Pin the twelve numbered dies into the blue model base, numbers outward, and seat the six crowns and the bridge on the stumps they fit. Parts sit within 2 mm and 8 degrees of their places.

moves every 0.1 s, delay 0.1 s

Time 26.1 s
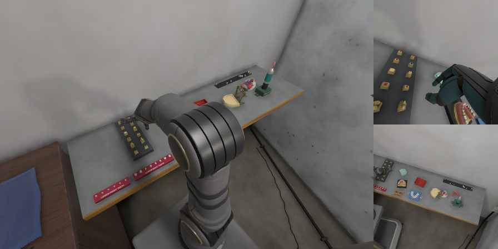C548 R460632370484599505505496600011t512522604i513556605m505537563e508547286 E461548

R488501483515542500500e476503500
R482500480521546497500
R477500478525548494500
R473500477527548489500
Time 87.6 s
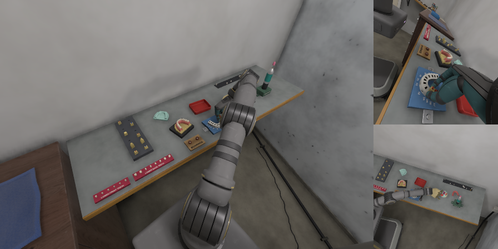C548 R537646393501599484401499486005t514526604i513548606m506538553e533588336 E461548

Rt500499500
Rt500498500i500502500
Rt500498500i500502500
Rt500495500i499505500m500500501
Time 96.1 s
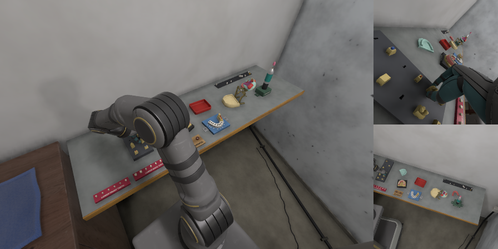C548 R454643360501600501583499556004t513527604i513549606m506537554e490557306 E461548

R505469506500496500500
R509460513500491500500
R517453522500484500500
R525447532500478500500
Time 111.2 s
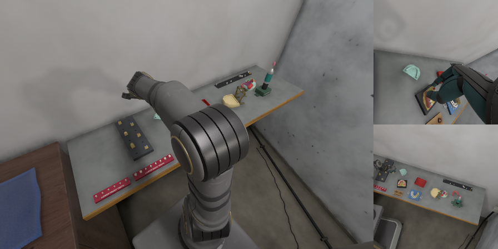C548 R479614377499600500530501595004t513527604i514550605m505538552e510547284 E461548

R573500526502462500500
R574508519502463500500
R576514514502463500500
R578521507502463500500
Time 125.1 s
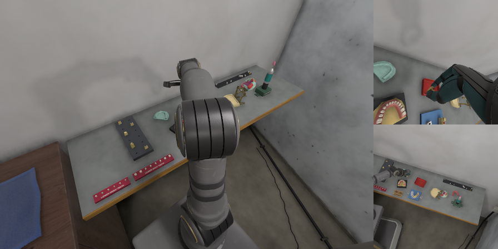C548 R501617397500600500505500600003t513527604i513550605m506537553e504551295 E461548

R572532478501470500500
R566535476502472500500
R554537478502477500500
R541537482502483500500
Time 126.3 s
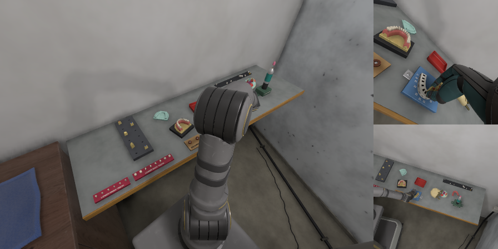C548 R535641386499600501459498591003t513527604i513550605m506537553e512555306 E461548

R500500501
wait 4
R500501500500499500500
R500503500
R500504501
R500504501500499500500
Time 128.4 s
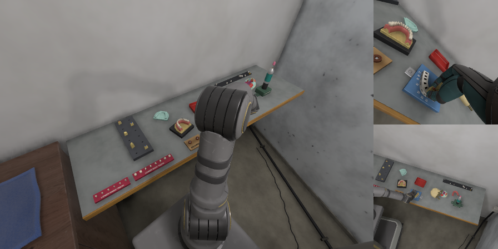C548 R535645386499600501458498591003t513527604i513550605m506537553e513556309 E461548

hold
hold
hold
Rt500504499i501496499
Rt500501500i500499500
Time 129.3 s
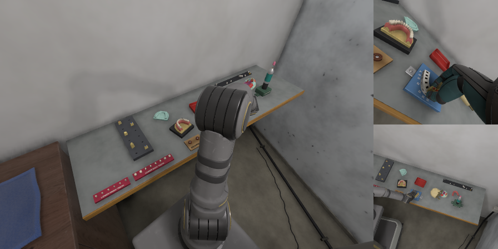C548 R535645386499600501458498591006t513525604i513552606m506537553e513556309 E461548

Rt500496500i499505500m500499502
R500500500t500498500m500499506
Rt500499500
hold
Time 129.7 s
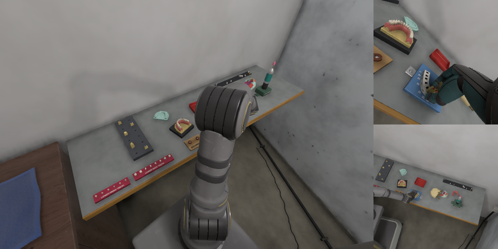C548 R535646386499600501458498591011t513522604i512556606m506536557e513556309 E461548

Rm500500502
Rm500500502
hold
Rm500500502
hold
Rm499501501
Rm499501501
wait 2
R500497501
R499493501
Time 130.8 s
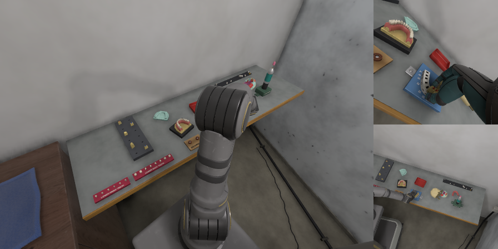C548 R535646386499600501458498591012t513522604i512557606m505536562e513556309 E461548

R498485501
R495476500500502500500
R486465500499505501500
R476456501499508502500
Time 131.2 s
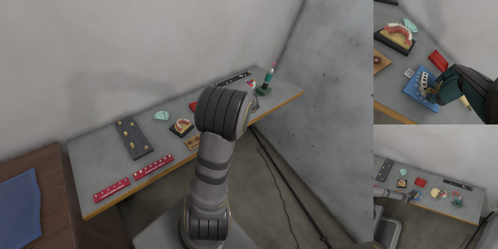C548 R535642386499600501458498591012t513522604i512557606m505536562e512555307 E461548

R462448501498513503500
R449444502498517505500
R438443502498521506500
R431445502499524507500
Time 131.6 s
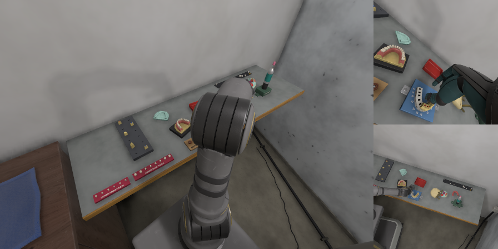C548 R525628387496600500468499595012t513522604i512557606m505536562e510551296 E461548

R427450502499526508500
R423455502500528508500
R419463502500529509500
R416471502501530509500
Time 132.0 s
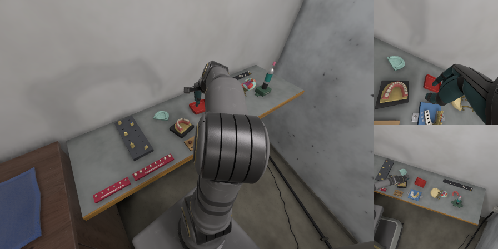C548 R504612387489599500493499600012t513522604i512557606m505536562e510550285 E461548

R414482502502531509500
R413492502503531509500
R412503502504531509500
R412513502504531509500
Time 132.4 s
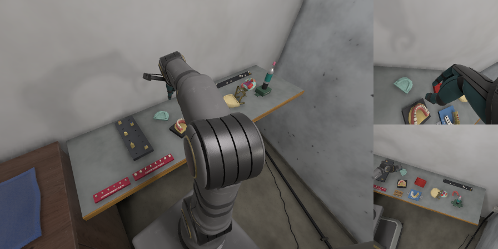C548 R483602385481598506524499597012t513522604i512557606m505536562e512546282 E461548

R414524501505530509500
R417533501505530508500
R421542501506528508500
R424548501506527507500
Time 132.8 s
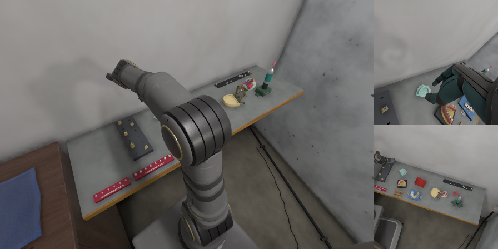C548 R457607385477596516553499585012t513522604i512557606m505536562e503549293 E461548

R429554500506525506500
R435556500506523505500
R446554500505519504500
R457547500504515504500
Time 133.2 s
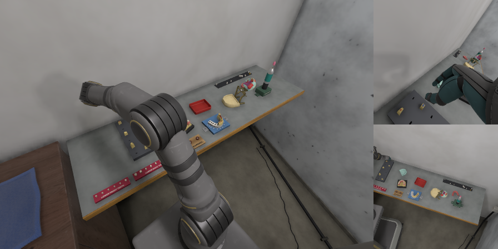C548 R434623386477593528574498567012t513522604i512557606m505536562e486559306 E461548

R472535500503510503500
R484524500
hold
hold
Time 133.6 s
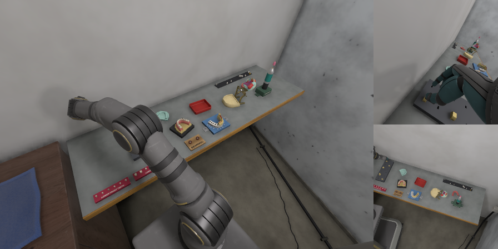C548 R423635386478591534583499556012t513522604i512557606m505536562e475570310 E461548

R500502500
hold
hold
hold
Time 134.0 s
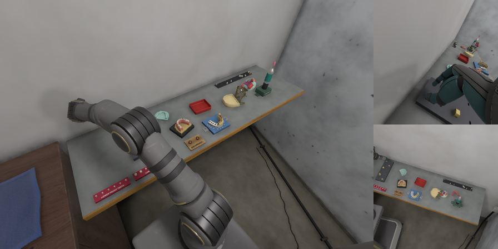C548 R422637386478591535583499556012t513522604i512557606m505536562e474571311 E461548

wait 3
R501503501
R501507501
R501515501
R501520500
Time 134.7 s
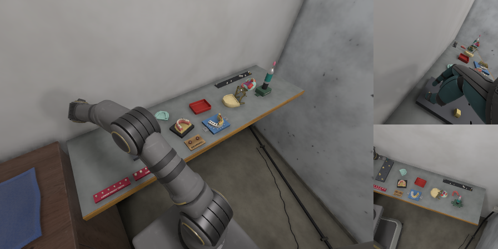C548 R423638386478591535583499556012t513522604i512557606m505536562e474571311 E461548

R500520500
R500517500
hold
hold
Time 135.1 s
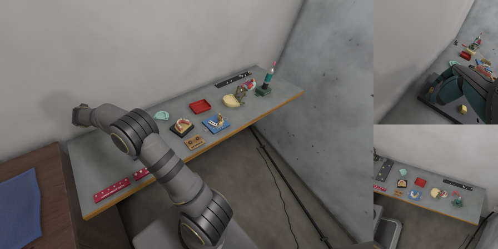C548 R422644386478591535583499556012t513522604i512557606m505536562e472573311 E461548

R501501501
hold
Ri500499499
hold
Rt500503500i501495500
Rt499505500i500496500
Ri500495500
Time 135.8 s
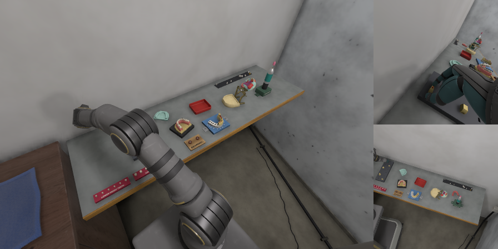C548 R422644386478591535583499556011t513522605i513555605m505536562e472574312 E461548

Rt499505500i500495500
Rt499505500i500495500
Rt499505500i500500499
Rt500503499i501496499
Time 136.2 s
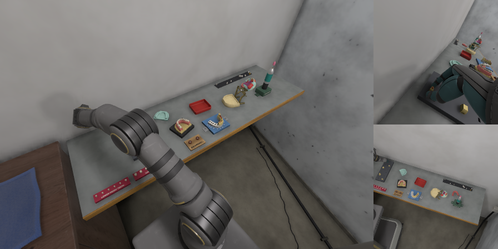C548 R422644386478591535583499556004t513526605i513551606m505536562e472574312 E461548

Rt500507498i501492498m500500499
Rt500509497i502489497m500500497
hold
Rt500509497m500500497
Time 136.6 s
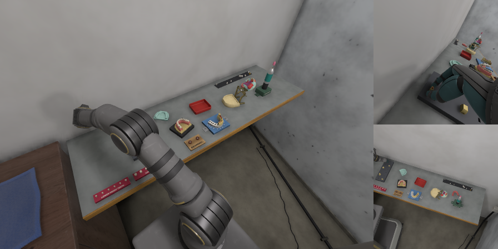C548 R422644386478591535583499556003t514527605i513550606m505537561e472574312 E461548

Rm500500497
hold
Rm500500497
hold
hold
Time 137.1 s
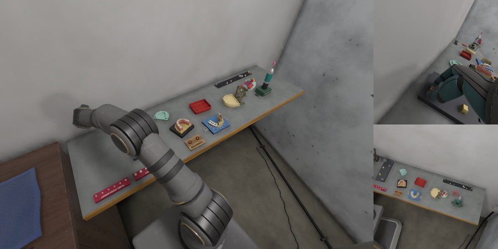C548 R423644386478591535583499556003t514527605i514550606m505537556e472574312 E461548

R500498501m500500498
R500494501
R501487501
R502478501t500507498i500493498m500501499
R509470502500498500500t501505499i500495499m500500501
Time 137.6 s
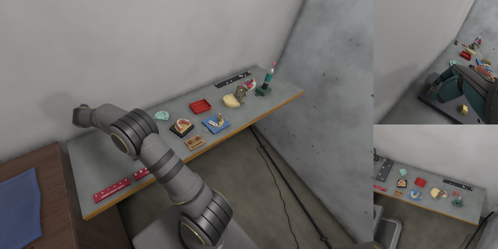C548 R422643386478591534583499556003t513527604i514550606m505537554e472573311 E461548

R517464505500496500500m500500502
R532459509500492500500i501494498
R546457512500489500500m500500502
R560457515500486500500
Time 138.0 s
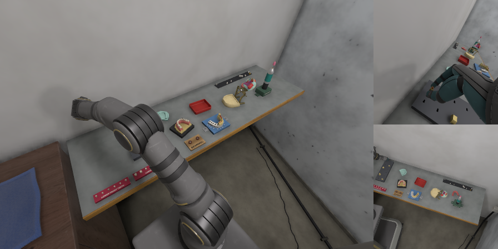C548 R426633387477591534581499559004t513527605i513550606m505537555e477567310 E461548

R570458515500484500500
R577461515500482500500t500507498i501493498
R581465513500481500500t500508498i501492498m500500499
R583471510500480499500t501509497m500500498
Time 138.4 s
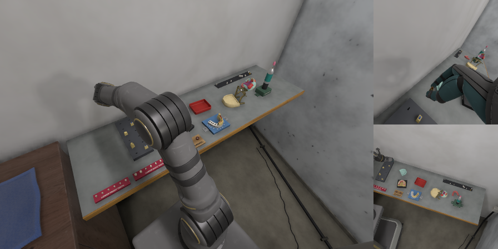C548 R448619392471591529569499573003t513527605i513550606m505537557e497552300 E461548

R585476508500480499500t501510497i501491497
R586483505500480500500m500500498
R587489502499479500500i502490497m500501498
R585496499500479500500
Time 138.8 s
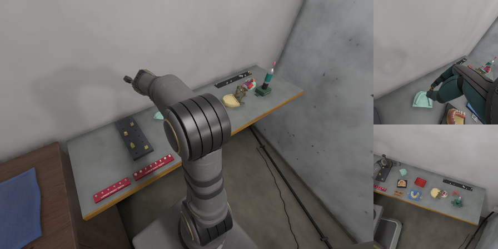C548 R470613394466591523554499584003t513528604i513550606m505537555e507548292 E461548

R581501497500480499500
R579507494501481499500
R578512492501480500500
R579518489501480500500
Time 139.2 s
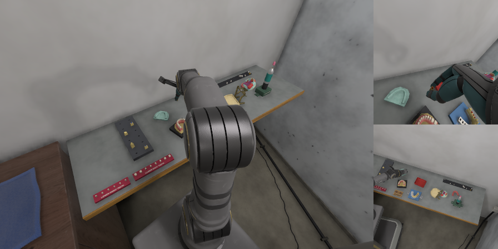C548 R490616396462591515536500593003t513528604i514550606m505538553e507550289 E461548

R579524486501479501500
R576529485502480500500
R571533483502481500500
R561536485502484500500
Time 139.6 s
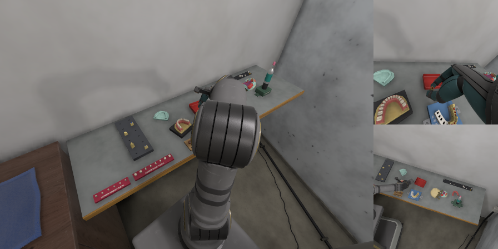C548 R517624391459591506513500599003t513528604i514550606m505538553e511551296 E461548

R549537486501487500500
R533536490500491500500
R519532494
R509526498
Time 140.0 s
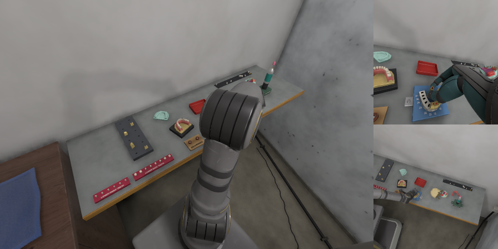C548 R531633387459591502501499600003t513528604i514550606m505538553e515554303 E461548

R503519499t502508498i501492497
R500512500t501505499i500494498m500499501
Rt501505499m500499502
Rm500499503
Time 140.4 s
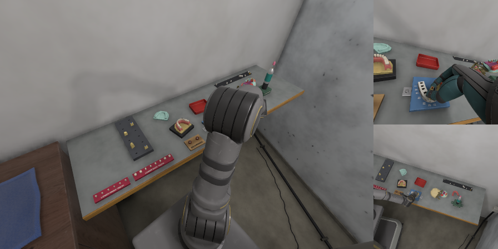C548 R534641386459591500499499600004t514527605i513549606m505537554e517556308 E461548

Ri501495499
hold
hold
hold
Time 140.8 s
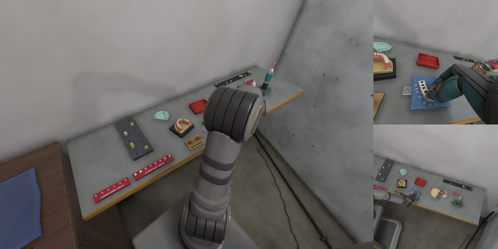C548 R533641386459591500499499600003t514527605i513550606m505537556e517556308 E461548

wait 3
R500502501500499500500
R500503501
R500504501
R500504500
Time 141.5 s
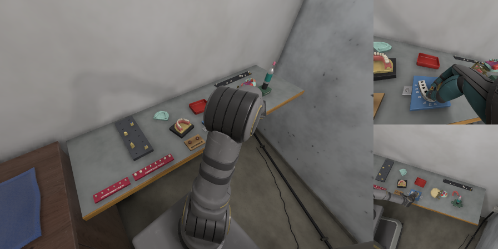C548 R534641386459591500498499600003t514527605i513550606m505537556e517556308 E461548

R500505500
R500505500
hold
R500502500
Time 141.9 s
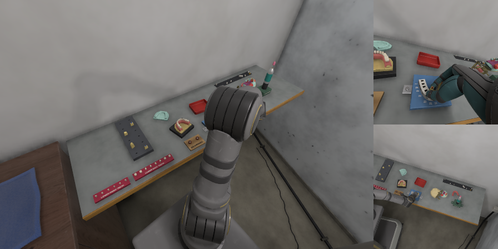C548 R534643386459591500498499600003t514527605i513550606m505537556e517556309 E461548

hold
R500501500
R500502501
R500504501
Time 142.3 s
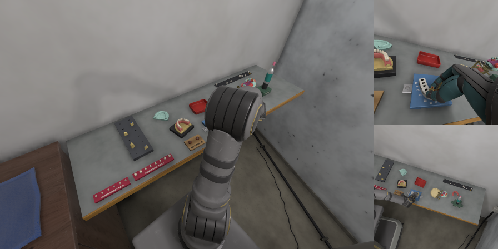C548 R534643386459591500498499600003t514527605i513550606m505537556e517557309 E461548

R499505501
R499505500
R499504500
hold
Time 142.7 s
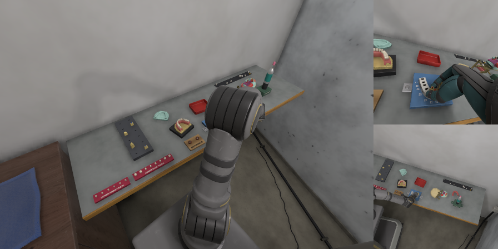C548 R534645386459591500498499600003t514527605i513550606m505537556e518557310 E461548

hold
hold
Ri501493497m500500501
Rt501507498i501492497
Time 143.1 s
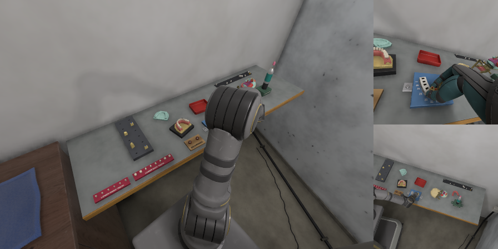C548 R534645386459591500498499600003t514527605i513550606m505537556e518557310 E461548

Rm500500499
Ri501494498
Rt500503499i500497499m500500499
Rt500499500i501500500m500500501
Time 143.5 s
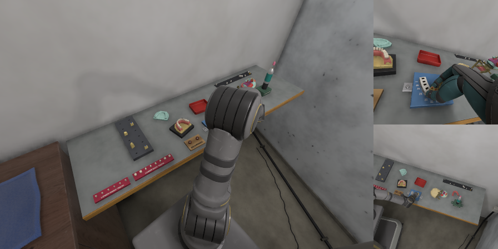C548 R534645386459591500498499600004t514527605i513550606m505537556e518557310 E461548

Ri500501500
Rt500498500i500502500
Rt500498500i499502500
Rt500497500i499503500
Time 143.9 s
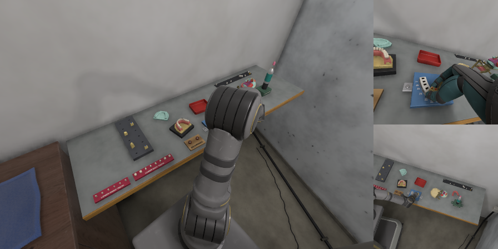C548 R534645386459591500498499600006t514525605i513551606m505537557e518557310 E461548

Rt500497500i500505500m500500502
Rt499498500
Ri500503500m500500503
R500501501500500500500m500500504
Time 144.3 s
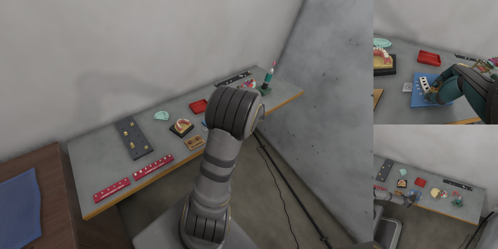C548 R534645386459591500498499600011t514522605i513556606m505537558e518557310 E461548

Rm500500504
Rm500500505
Rm500501505
hold
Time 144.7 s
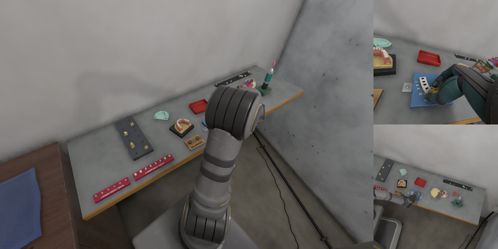C548 R534645386459591501498498600012t513522605i513557606m505536564e518557310 E461548

Rm500501502
hold
hold
R500498500m500500501
R499495500
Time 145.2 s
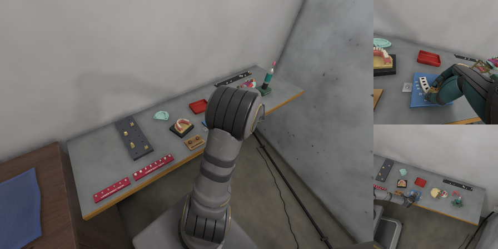C548 R539642383459591501498498600012t513522605i513557606m505536564e523554307 E461548

R498487501m500501500
R495479502500501500500m500500499
R486470505500503498500m500500498
R475465508500506497500
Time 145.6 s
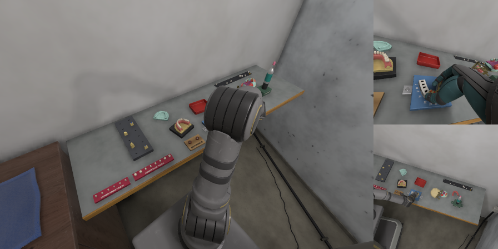C548 R533641386459591501498499600012t513522605i513557606m505537564e517556309 E461548

R459461512500510496500
R446460514500513494500m500500499
R437462513499516493500
R433465512499517493500
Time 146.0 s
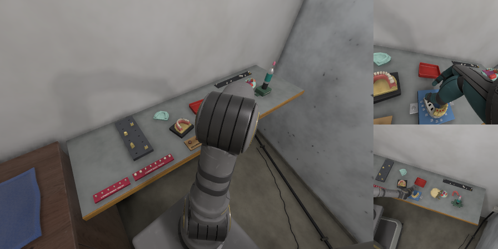C548 R519629390465594504510500599012t513522605i513557606m505537563e511551296 E461548

R432469509499518493500
R432473505499518493500
R432477501499518493500
R430482496499520492500
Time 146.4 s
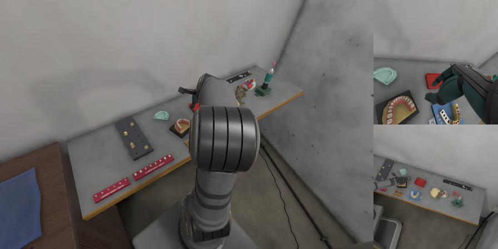C548 R499620392473596507528500596012t513522605i513557606m505537563e508550289 E461548

R427487490498522492500
R424493483498525491500
R424500476498526491500
R426509468497526491500
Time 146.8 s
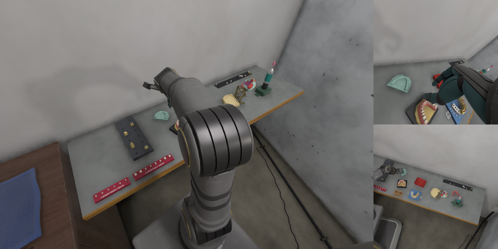C548 R484615385482598508546501589012t513522605i513557606m505537563e511547286 E461548

R429516461496525491500
R433524455495523492500
R438530451495522493500
R445535449495520494500
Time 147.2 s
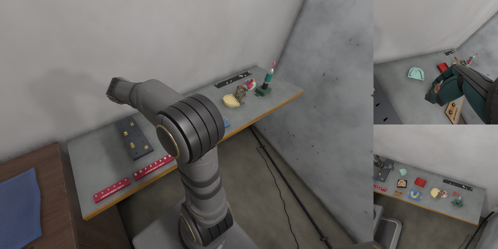C548 R460621372494600507569499572012t513522605i513557606m505537563e500550295 E461548

R452537449495518495500e465518523
R461536455495515496500
R471533464496512497500
R481525476497508499500
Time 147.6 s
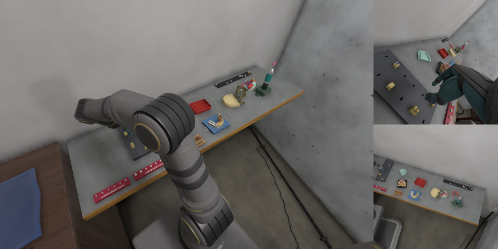C548 R448631359500600503580498560012t513522605i513557606m505537563e492554300 E461548

R490518486
R496510494499502500500
hold
hold
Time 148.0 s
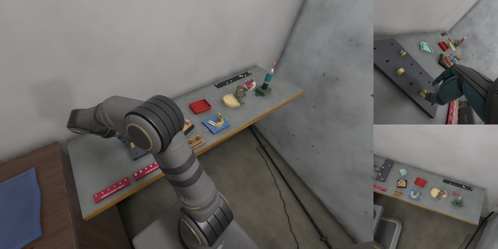C548 R445636353501600501583498556012t513522605i513557606m505537563e487557303 E461548

hold
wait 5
R500503501
R500507500
R500515500
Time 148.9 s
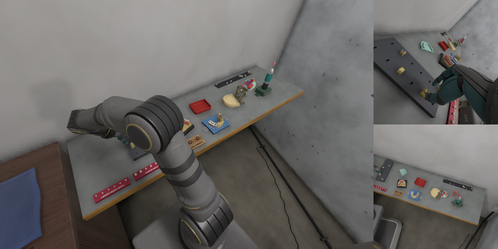C548 R445637353501600501583498556012t513522605i513557606m505537563e487557303 E461548

R500520500
R500521500
R500517501
R500511500
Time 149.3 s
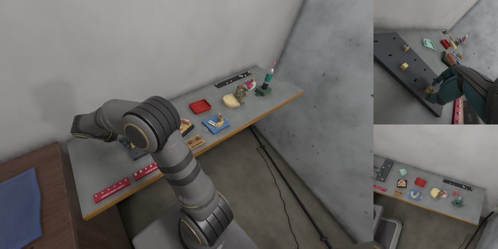C548 R444643353501600501583498556012t513522605i513557606m505537563e485559304 E461548

hold
R501502500
hold
hold
Rt499504500i500496500
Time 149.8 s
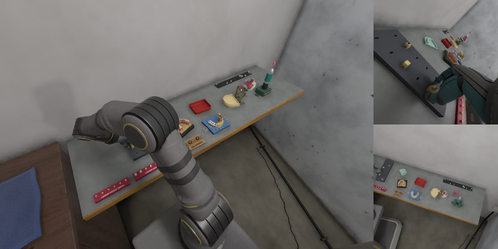C548 R444644353501600501583498556012t513522605i513557606m505537563e485559305 E461548

Rt499506500i500494500
Rt499507500i500494500
Rt500507499i501493499
Rt500507499i501493499
